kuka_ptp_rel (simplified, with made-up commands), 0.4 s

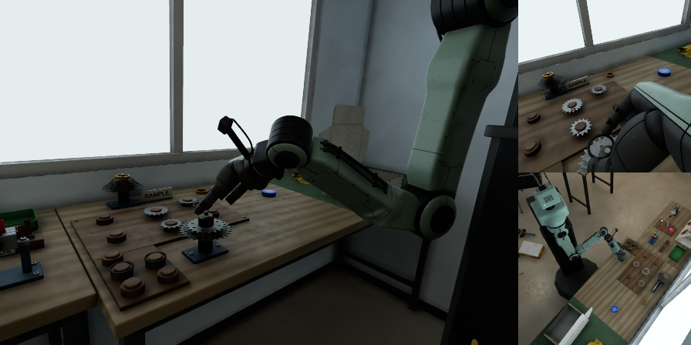R joints -88 -1 121 -49 -93 110, 272 448 116, 26 61 -75, 92 -39 0, 23, tips 20 27 148, 20 85 150, 8 53 82, -14 50 73. Torso joints 642. Base. Camera -327 555 331, 91 -35 -23, -34 -94 6

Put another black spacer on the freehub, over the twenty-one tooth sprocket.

PTP_REL {A1 0.09, A2 -1.75, A3 -0.95, A4 0.05, A5 1.44, A6 1.97}
GRIP(8.4)
